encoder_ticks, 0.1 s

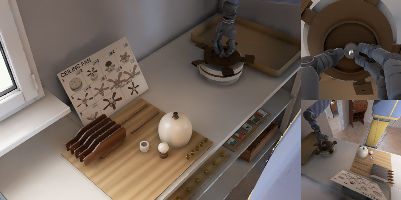R joints 76 61 -86 68 -78 -4 103, 801 -697 941, 4 0 -100, 99 -12 4, 24, tips 0 -25 176, 15 24 177, -15 20 178. Torso joints 848. Base. Camera -21 677 1996, 53 -53 -66, -72 -69 -3
2912,2744,1072,2822,1164,2004,3222,24,0,-25,176,15,24,177,-15,20,178,848,0,0,2048

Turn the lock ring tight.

2906,2744,1079,2824,1166,1999,3345,9,0,-20,175,15,23,177,-15,18,177,848,0,0,2048
